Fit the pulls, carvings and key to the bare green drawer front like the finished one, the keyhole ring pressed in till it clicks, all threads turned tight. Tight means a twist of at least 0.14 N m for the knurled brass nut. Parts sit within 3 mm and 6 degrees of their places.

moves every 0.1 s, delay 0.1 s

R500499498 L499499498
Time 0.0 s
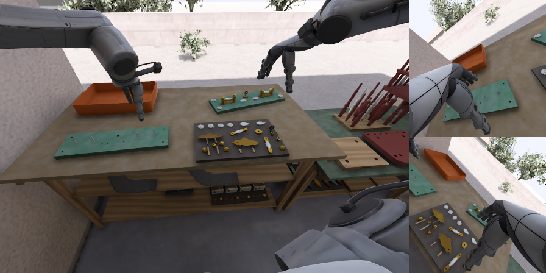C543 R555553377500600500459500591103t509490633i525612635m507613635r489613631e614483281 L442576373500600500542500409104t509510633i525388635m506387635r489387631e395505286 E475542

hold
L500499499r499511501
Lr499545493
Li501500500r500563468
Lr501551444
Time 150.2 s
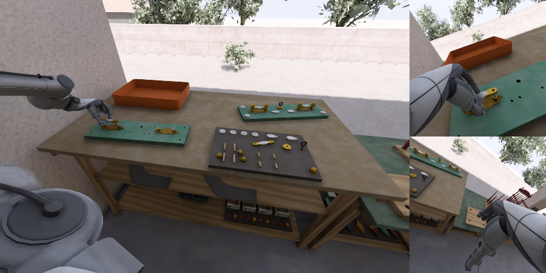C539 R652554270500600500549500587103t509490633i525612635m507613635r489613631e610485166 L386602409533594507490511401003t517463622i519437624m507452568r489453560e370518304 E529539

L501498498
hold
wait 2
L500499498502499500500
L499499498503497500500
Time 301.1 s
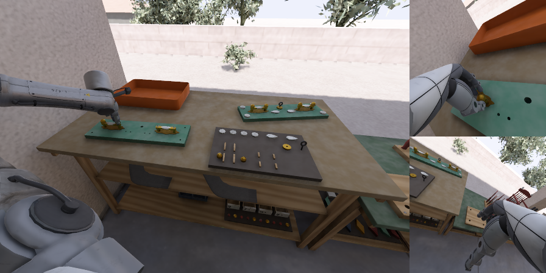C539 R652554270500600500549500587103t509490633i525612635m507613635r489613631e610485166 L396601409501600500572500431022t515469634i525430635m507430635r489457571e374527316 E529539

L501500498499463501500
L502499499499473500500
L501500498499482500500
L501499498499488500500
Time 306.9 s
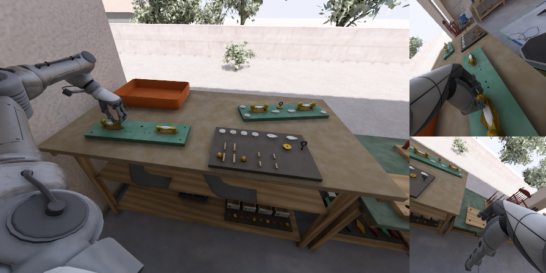C539 R652554270500600500549500587103t509490633i525612635m507613635r489613631e610485166 L396602409499600499401499488018t516467634i526434635m507434636r489454560e380533326 E529539

L500498498501448500500i500497500
L500498498501452500500t500501500m500497500r500502504
L500498499502457500500t500499500r500501506
L499499499502461500500r500501507
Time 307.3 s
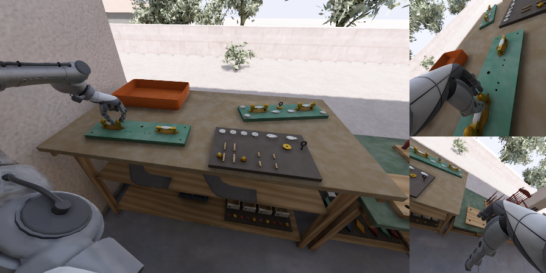C539 R652554270500600500549500587103t509490633i525612635m507613635r489613631e610485166 L396602409499600499433498426023t515470635i526431635m507430635r489455564e373522311 E529539

L500498499502465500500r500501506
L501497499502467500500r500501505
L502498499501469500500r500501503
L502499499501468499500
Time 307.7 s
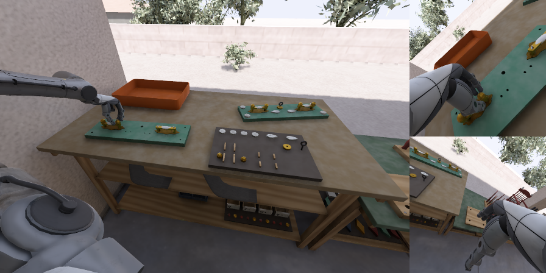C539 R652554270500600500549500587103t509490633i525612635m507613635r489613631e610485166 L396601409499600499476499403023t515469635i526431635m507430635r489456571e372516306 E529539

L502499499502465500500
L501498499502463500500
L500498500501457500500
L500499500501452500500
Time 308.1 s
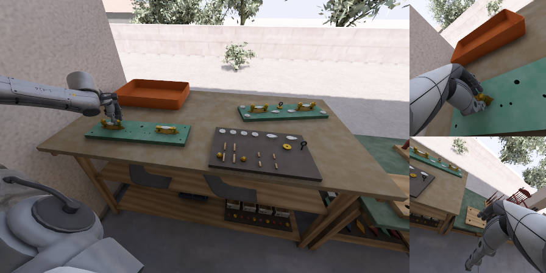C539 R652554270500600500549500587103t509490633i525612635m507613635r489613631e610485167 L396601409500600500532500405023t515469635i526431635m507430635r489457571e372518308 E529539

L501499500501449500500
L501499500500449500500
L501499499499454501500e513530533
L501499498499462501500
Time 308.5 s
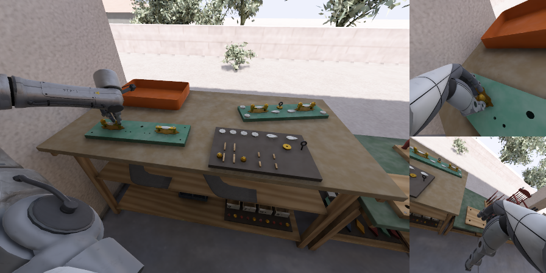C539 R652554270500600500549500587103t509490633i525612635m507613635r489613631e610485166 L396601409500600501587500450023t515469635i526431635m507430635r489457571e376529319 E529539

L501498499499472501500
L501500498499481500500
L501500498499488500500
L501499499499492500500
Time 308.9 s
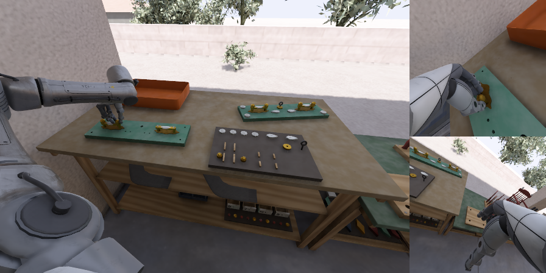C539 R652554270500600500549500587103t509490633i525612635m507613635r489613631e610485166 L396601409500600500598500479023t515469635i526431635m507430635r489457571e379534325 E529539

L500499499
L500499499500498500500
hold
hold
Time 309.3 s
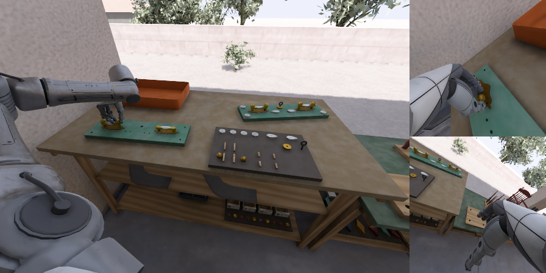C539 R652554270500600500549500587103t509490633i525612635m507613635r489613631e610485166 L396601409500600500599500484023t515469635i526431635m507430635r489457571e380535327 E529539

Lt500497500i500502500m500502500
Lt501494500i500505500m500505500
Lt501494500i500505500m500505500
Lt500499500i500505500m500505500
Li500506500m500505500
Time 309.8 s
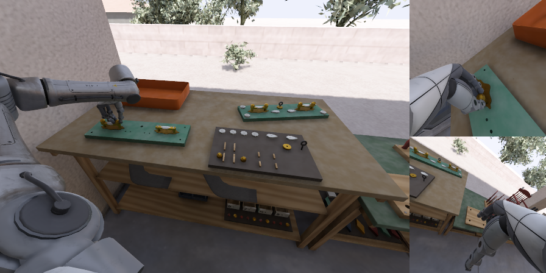C539 R652554270500600500549500587103t509490633i525612635m507613635r489613631e610485166 L396601409500600500599500484015t516466635i526435636m507435636r489457571e380535327 E529539

Lt500500499i500501499m500503499
Lt501491498i499502499
Lt502484496i498504498m500503498r500500497
Lt502481495i498507498m500505497
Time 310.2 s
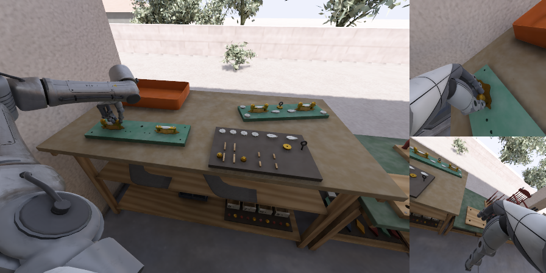C539 R652554270500600500549500587103t509490633i525612635m507613635r489613631e610485166 L396601409500600500599500484013t516465635i526436636m507436635r489457570e380535327 E529539

Lt502483495m500506497r500500497
L499499499500501500500t501484495r500500497
L499499499500505500500t501484495i499508497r500500497
L499499499500511500500t501484495r500500497
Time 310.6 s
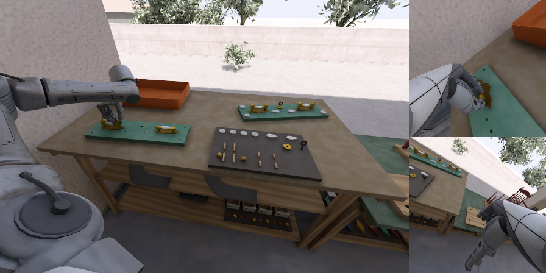C539 R652554270500600500549500587103t509490633i525612635m507613635r489613631e610485166 L396601409500600500598500481012t516464635i526436635m507437635r489457566e380535326 E529539

L499499499500520500500t501484495r500499497
L499499499501530500500t501484495r500499497
L499499499501541500500t501484495i498506498
L499499499500549500500t501484495r500499498
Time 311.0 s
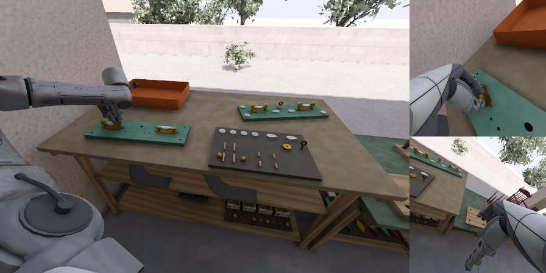C539 R652554270500600500549500587103t509490633i525612635m507613635r489613631e610485166 L396601409500600500581500442012t516464635i526437635m507437635r489456562e375528318 E529539

L499499499500552499500t501484495
L499499499500552499500t501484495i499507498r500499499
L499499499501548499500t501484495r500498499
L499499499501543499500t501484495
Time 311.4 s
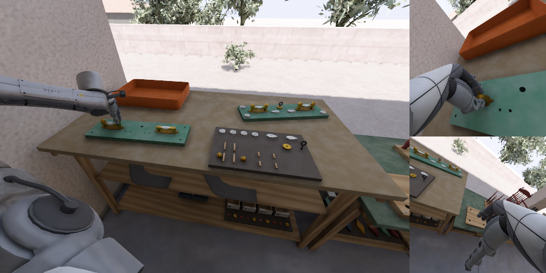C539 R652554270500600500549500587103t509490633i525612635m507613635r489613631e610485167 L396601409500600499521499402012t516464634i526436635m507436635r489454561e372517307 E529539

L499499499500539499500t501485495
L499499500500535500500t501485495
L499499500501532500500t501485495
L499499500501531499500t501485495
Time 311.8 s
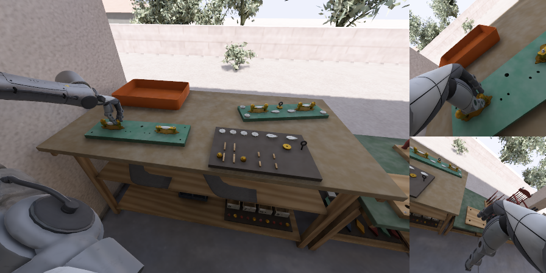C539 R652554270500600500549500587103t509490633i525612635m507613635r489613631e610485166 L396601409499600500469499405011t516464634i526436636m507436635r489453560e372516306 E529539

L499499500500532499500t501485495
L500499500500535500500t501486495
L500499500500538500500t501486495i498508497
L500499500500543499500t501486495
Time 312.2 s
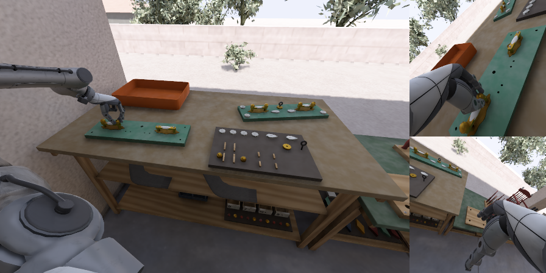C539 R652554270500600500549500587103t509490633i525612635m507613635r489613631e610485166 L396601409499600500427500432011t516463634i526436636m507436635r489453560e373522312 E529539

L500498500500549499500t500486496
L501498500500552500500t500486496e524532545
L501499500499552500500t500486496
L501498499499546500500t500486496
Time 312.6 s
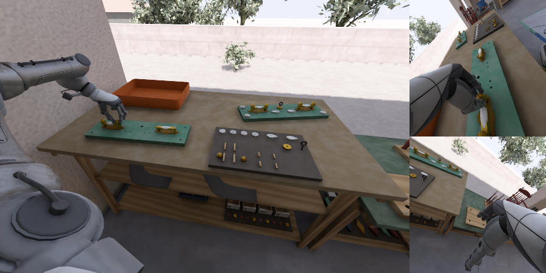C539 R652554270500600500549500587103t509490633i525612635m507613635r489613631e610485166 L396602409500600501400500498011t516463634i526436635m507436635r489453560e382535329 E529539

L501499499499539500500t500486496
L501498499500529501500t500486496
L501498498500520501500t500486495
L501498498499511501500t500486495
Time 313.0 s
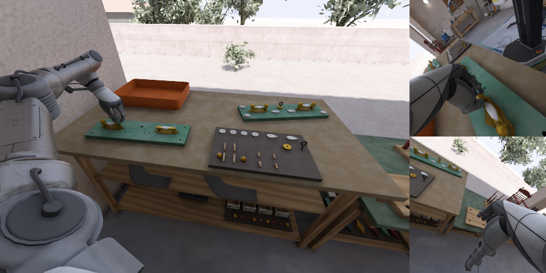C539 R652554270500600500549500587103t509490633i525612635m507613635r489613631e610485166 L396601409501600500409500542012t516464634i526436635m507436635r489453560e393542340 E529539

Lt500486495
L501498498500501500500t500486496
Lt500486496
Lt500485496
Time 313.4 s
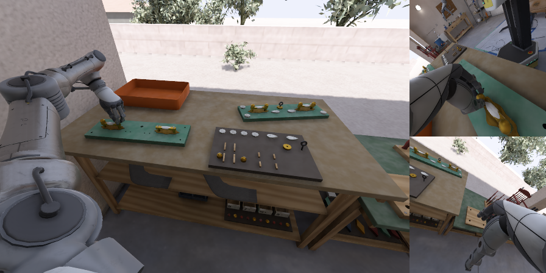C539 R652554270500600500549500587103t509490633i525612635m507613635r489613631e610485166 L396601409501600500411501545012t516464634i526436635m507436635r489453560e395543341 E529539

L501498499500499500500t500488497i499506498m500505498
L501498499500495500500t500495499i500502499m500502499
L500498498500489500500t500501500i500499500m500499500
L500498498501480500500
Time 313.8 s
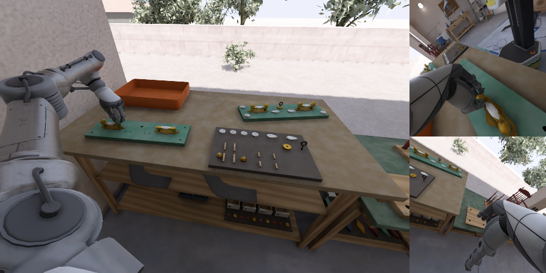C539 R652554270500600500549500587103t509490633i525612635m507613635r489613631e610485166 L396601409500600499407501538014t516465635i526436635m507435635r489453560e393542340 E529539

L500498499501470500500m500499500
L500498498500460500500t500501500i500499500e468476465
L500498498500453500500t500502500i500498500m500498500
L500498498501449500500t500503499i499496500m500496500
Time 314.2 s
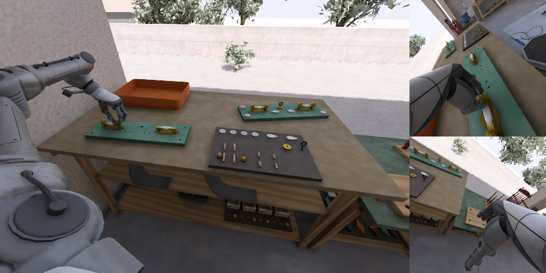C539 R652554270500600500549500587103t509490633i525612635m507613635r489613631e610485166 L396602409499600499401499483017t516467635i526433636m507434635r489453560e380533325 E529539

L500498498502449499500
L500498498502453499500t500501500i500498500r500502505
L499499498501458500500
L500499499501462500500r500501506
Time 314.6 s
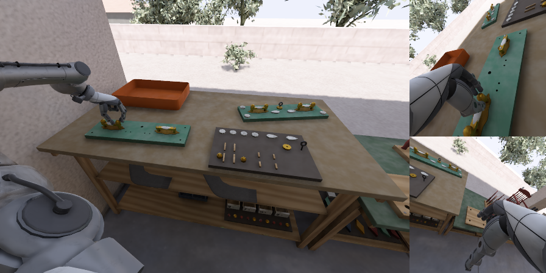C539 R652554270500600500549500587103t509490633i525612635m507613635r489613631e610485167 L396602409499600499435499424023t515469634i526430636m507430635r489455564e373521311 E529539

L500499499501465500500r500501506
L501498499502468500500r500501505
L502498499502470500500r500501504
L502499498501468500500
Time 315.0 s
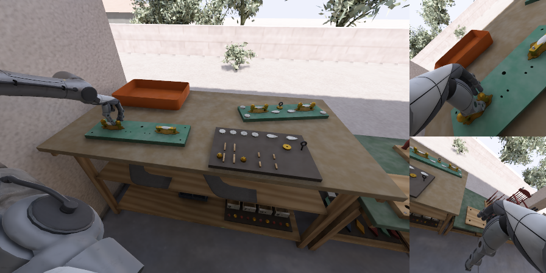C539 R652554270500600500549500587103t509490633i525612635m507613635r489613631e610485166 L396601409500600499478499403023t515469634i526430636m507430635r489456571e372516306 E529539

L501500499501465500500
L501499500502463500500
L500498500501457500500
L500498500501452500500
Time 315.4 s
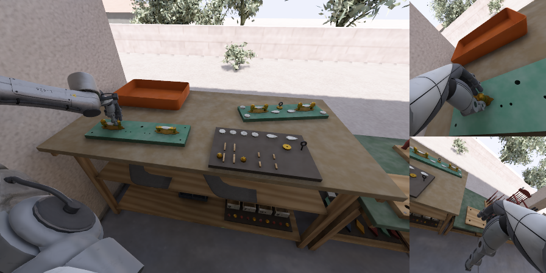C539 R652554270500600500549500587103t509490633i525612635m507613635r489613631e610485167 L396602409500600500533500406023t515469634i526430636m507430635r489456571e372518308 E529539

L501499499500449501500
L501499499500449501500
L501499499500455500500e513529532
L500500498499463500500
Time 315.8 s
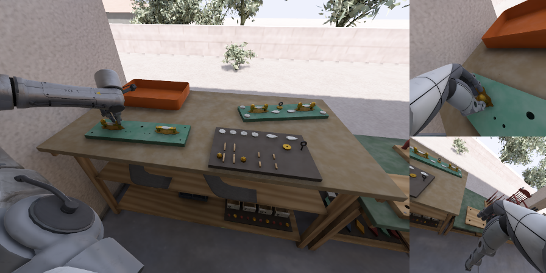C539 R652554270500600500549500587103t509490633i525612635m507613635r489613631e610485166 L396601409500600501587500451023t515469634i526430636m507430635r489456571e375530319 E529539

L501499498499473501500
L501500498499481501500
L501500499499488500500
L501500499499493500500
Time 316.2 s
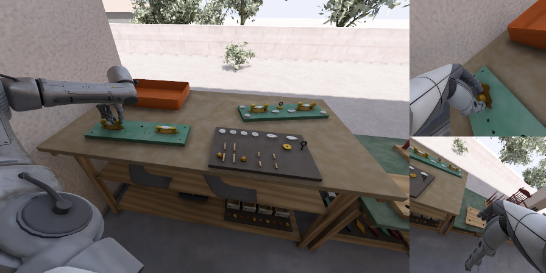C539 R652554270500600500549500587103t509490633i525612635m507613635r489613631e610485166 L396601409500600501598500480023t515469635i526430636m507430635r489456571e379535326 E529539

L500499499499496500500
hold
L500499498500500500500
hold
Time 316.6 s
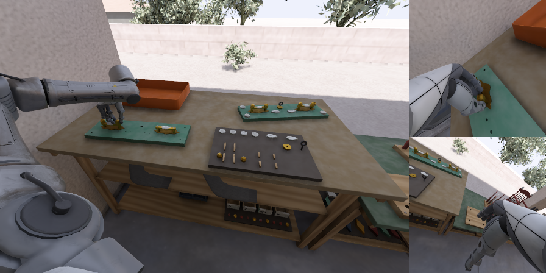C539 R652554270500600500549500587103t509490633i525612635m507613635r489613631e610485166 L396601409500600500599500483023t515469635i526430636m507430635r489456571e380536326 E529539

L500499499t500497500i500502500m500502500
Lt501494500i500506500m500505500
Lm500505500
Lt500500499i500506500m500505500
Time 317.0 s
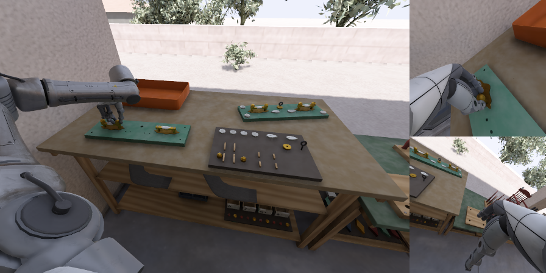C539 R652554270500600500549500587103t509490633i525612635m507613635r489613631e610485166 L396601409500600500599500483016t516467635i526435636m507434635r489456571e380536327 E529539

Lt500500499i500506500m500505500
Lt501496499i499502499m500501499
Lt501489498i499502498m500502498r500500499
Lt502483496i498504498m499504498r500500497
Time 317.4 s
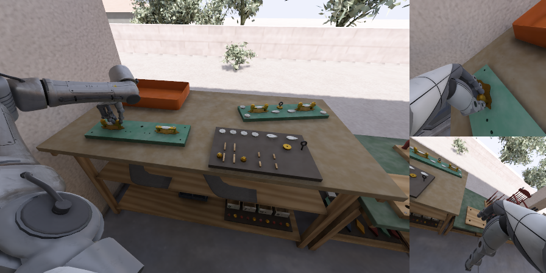C539 R652554270500600500549500587103t509490633i525612635m507613635r489613631e610485166 L396602409500600500599500483015t516467635i526437635m507436635r489456571e380536327 E529539

Lt502482495i499507498m499506498
Lt502484495r500500497
L499499499500501500500t501484495i499508497m500506497r500500497
L500499499500505500500t501484495r500500497
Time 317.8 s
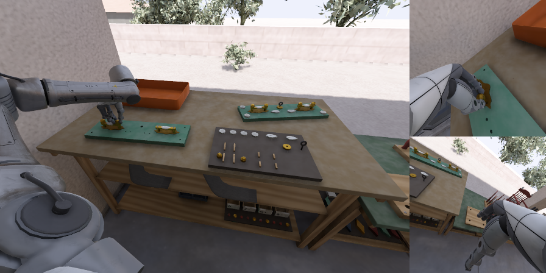C539 R652554270500600500549500587103t509490633i525612635m507613635r489613631e610485166 L396602409500600500598500482013t516465634i526437636m506437635r489456567e380536326 E529539

L500499499500511500500t501484495r500500497
L499499499500522500500t501484496r500499497
L499499499500531500500t501485496r500499497
L499498499501541500500t501485495i498507498r500499497
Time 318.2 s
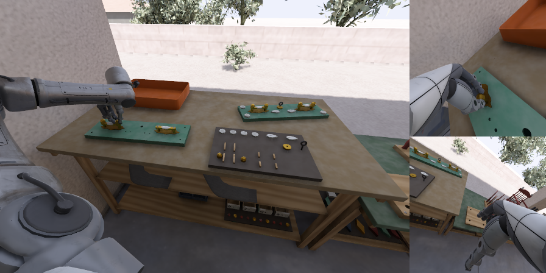C539 R652554270500600500549500587103t509490633i525612635m507613635r489613631e610485166 L396602409499600499589500454012t516465635i526437635m507437635r489455563e376531321 E529539

L499499499501549499500t501485495
L499499499500552499500t501485495r500499498
L499499499500551499500t501485495
L499499499501547499500t501485495r500499499
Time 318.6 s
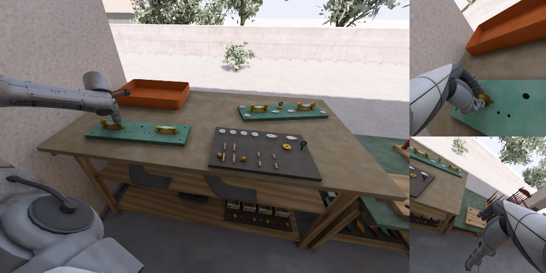C539 R652554270500600500549500587103t509490633i525612635m507613635r489613631e610485167 L396602409499600499535499406012t516464634i526437635m507437635r489454560e372519309 E529539

L499499499501542499500t501485496
L499499499500538499500t500486496i498508497
L499499499500535500500t500486496
L498499500501532500500t500486496
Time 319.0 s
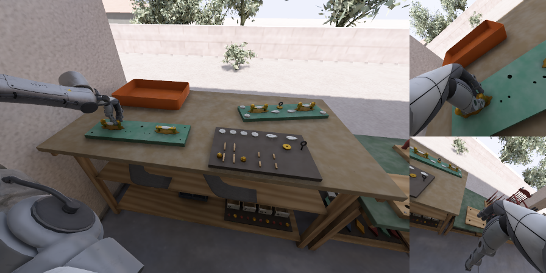C539 R652554270500600500549500587103t509490633i525612635m507613635r489613631e610485166 L396602409499600499479499402012t516464634i526436635m507437635r489454560e372516306 E529539

L498499500500531500500t500486496
L499499499500532500500t500486495m500505498
L500499499500535499500t500487496
L500499500500538499500t500487496
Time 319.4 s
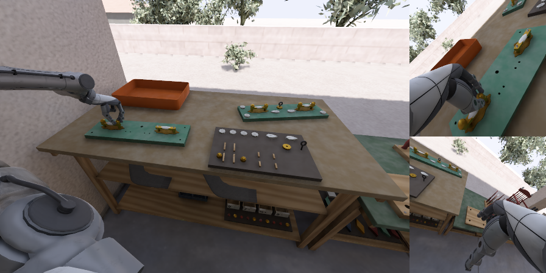C539 R652554270500600500549500587103t509490633i525612635m507613635r489613631e610485166 L396602409499600500436500423011t516463634i526436636m507436635r489454560e373520310 E529539

L500499500499544499500t500487496m500506498
L501498500499549500500t500487496
L501498500500552500500t499487496i498510497
L501499499500552499500t499487496e532534547
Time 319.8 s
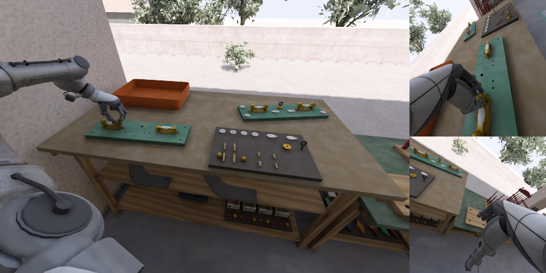C539 R652554270500600500549500587103t509490633i525612635m507613635r489613631e610485166 L396602409500600501402500481011t516464634i526436636m507437635r489454560e379532324 E529539

L501499499499546500500t499487496
L501498499499538500500t499487496
L501498498499528500500t499487496
L501499498499519501500t499487496
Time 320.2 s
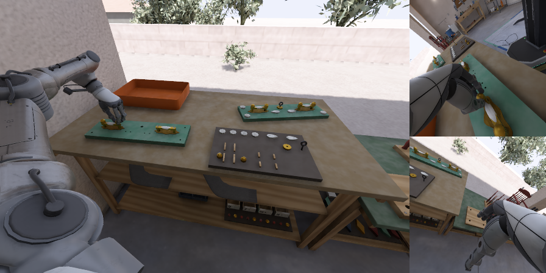C539 R652554270500600500549500587103t509490633i525612635m507613635r489613631e610485166 L396602409501600501407501537011t516464634i526436636m507437635r489454560e392542339 E529539

L501498498499510501500t499487496i498509497
Lt499487496
Lt499486496
Lt499486496
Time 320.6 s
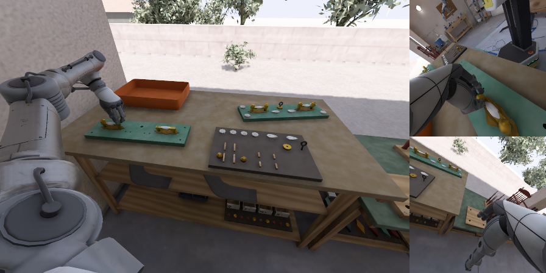C539 R652554270500600500549500587103t509490633i525612635m507613635r489613631e610485166 L396602409501600500411501545011t516464634i526437636m507437635r489454560e395543341 E529539

Lt499486496
L500498498500499500500t499490497i498506498m500504498
L500498498500495500500t500496499i499502499m500501499
L501498498500489500500t500501500i500499500m500499500
L501498498501479500500
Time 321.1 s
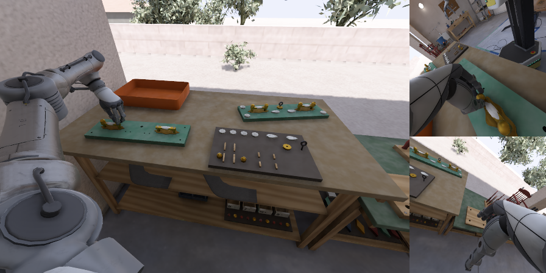C539 R652554270500600500549500587103t509490633i525612635m507613635r489613631e610485166 L396602409500600499407501537014t516466635i526435636m507436635r489454560e392543339 E529539

L500498499501469500500i500499500m500499500
L499498498500459500500t500500499m500499500e468475464
L500498498501452500500t500502500i500497500m500498500
L500498498501448500500t499504500i500496500m500496500
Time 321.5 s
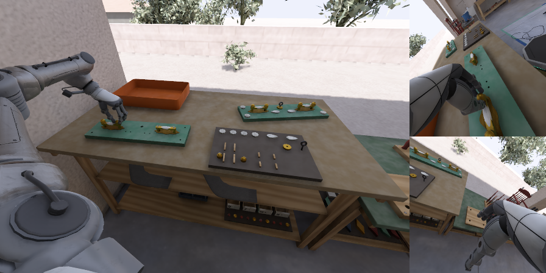C539 R652554270500600500549500587103t509490633i525612635m507613635r489613631e610485166 L396602409499600499402499482017t516467634i526433636m507434635r489454560e379533325 E529539

L500498498501449499500t500503500
L500498498501454499500t500501500i500498500r500502505
L500499498501459500500t500499500
L500499499502462500500r500501506
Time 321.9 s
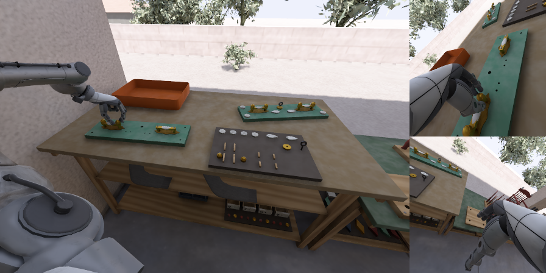C539 R652554270500600500549500587103t509490633i525612635m507613635r489613631e610485166 L396602409499600498436498424023t515469634i526430636m507430635r489455564e373521311 E529539

L501498499502465500500r500501506
L501498499502469500500r500501505
L502498499501470500500
L502499499501468500500r500500502
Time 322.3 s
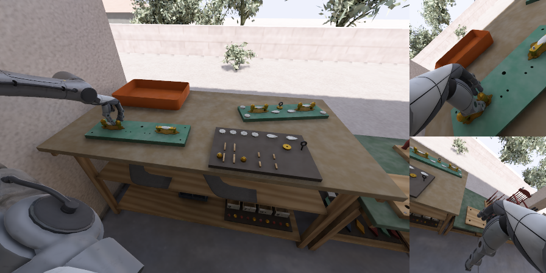C539 R652554270500600500549500587103t509490633i525612635m507613635r489613631e610485166 L396602409500600499479499402023t515469634i526430636m507430635r489457570e372516306 E529539

L501499499501466500500
L501499500502464500500
L500499500501458500500
L500498500501451500500
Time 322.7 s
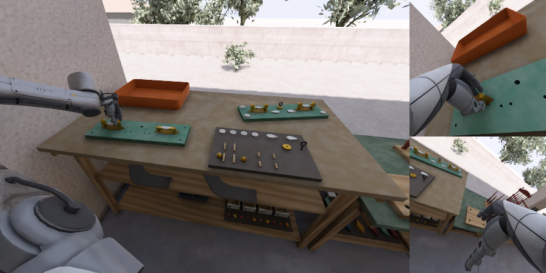C539 R652554270500600500549500587103t509490633i525612635m507613635r489613631e610485167 L396602409500600500533500406023t515469634i526430636m507430635r489456571e373518308 E529539

L501499500501449500500
L501499499500450501500
L501499499499455501500e513531533
L501499499499463501500
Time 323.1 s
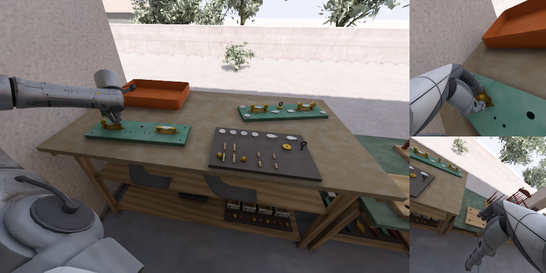C539 R652554270500600500549500587103t509490633i525612635m507613635r489613631e610485166 L396601409500600501587500451023t515469634i526430636m507430635r489456571e375530319 E529539

L502499499499473500500
L501501498499482500500
L500500498499488500500
L501500498499492500500
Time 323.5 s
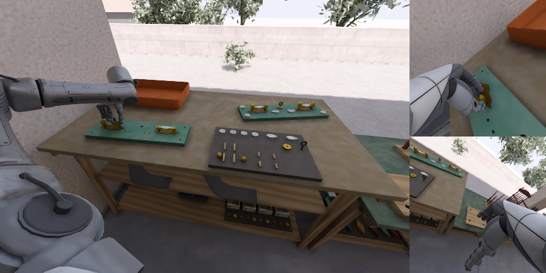C539 R652554270500600500549500587103t509490633i525612635m507613635r489613631e610485166 L396602409500600500598500480023t515469634i526430636m507430635r489456571e379535325 E529539

hold
L500499499500499501500
L500499499
L500499499500500500500
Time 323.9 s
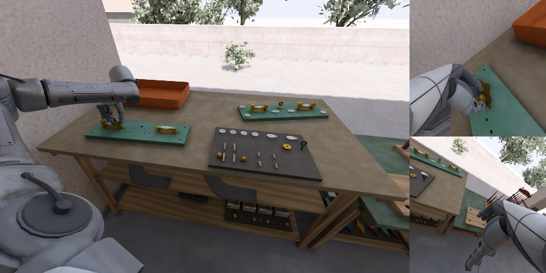C539 R652554270500600500549500587103t509490633i525612635m507613635r489613631e610485166 L396602409499600500599501483023t515469634i526430636m507430635r489456571e380536327 E529539

Lt500498500i499503500m500502500
Lt501494500i499506500m500505500
Li500506500m500505500
Lt500499500i500506500m500505500
Lm500506500
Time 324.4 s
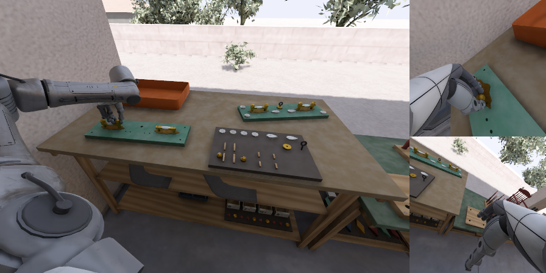C539 R652554270500600500549500587103t509490633i525612635m507613635r489613631e610485166 L396602409500600500599500483016t516467635i526435636m507435636r489456571e380536327 E529539

Lt501494499i499503499m500502499
Lt502487497i499504498m500503498r500500498
Lt502482495i499506497m500504497r500500497
Lt502482494i499507497m500506497r500500497
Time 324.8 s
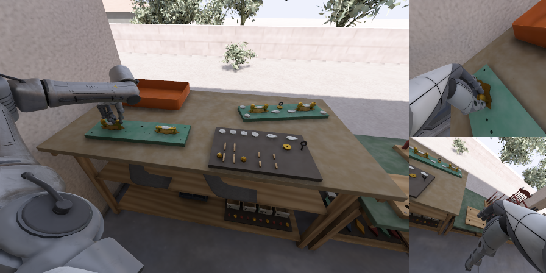C539 R652554270500600500549500587103t509490633i525612635m507613635r489613631e610485166 L396602409500600500599500483014t516466635i526436636m507436636r489456570e380536327 E529539

Lt502483495i499508497r500500497
L500499499500501500500t502484495r500500497
L500499499500505500500t502484495r500500497
L500499499500512500500t502484495r500500497
